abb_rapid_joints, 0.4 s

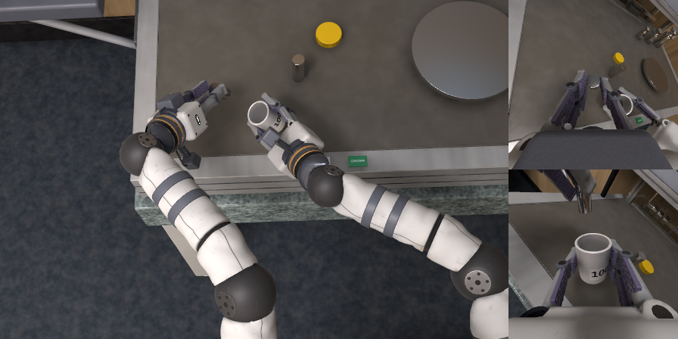R joints 138 -10 68 59 78 36 31, 613 183 76, 77 45 -45, 62 -65 43, 44. L joints 154 -6 -49 64 90 -71 -45, 637 278 129, 72 -41 -57, -12 -87 48, 23. Torso joints 400. Camera 76 149 1247, 34 5 -94, -2 -100 -6
T_ROB_R: MoveAbsJ [137.9,-10.0,68.0,58.6,78.1,36.4,31.1], vmax, fine, tool0;
T_ROB_R: g_MoveTo 43.6;
T_ROB_L: MoveAbsJ [153.5,-5.7,-49.3,63.9,90.1,-70.9,-45.0], vmax, fine, tool0;
T_ROB_L: g_MoveTo 22.7;
Set_torso [399.6];

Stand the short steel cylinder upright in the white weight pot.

T_ROB_R: MoveAbsJ [138.6,-12.3,68.7,48.5,89.2,48.6,0.6], vmax, fine, tool0;
T_ROB_R: g_MoveTo 34.4;
T_ROB_L: MoveAbsJ [158.6,-4.6,-40.0,75.5,100.5,-78.3,-50.3], vmax, fine, tool0;
T_ROB_L: g_MoveTo 0.0;
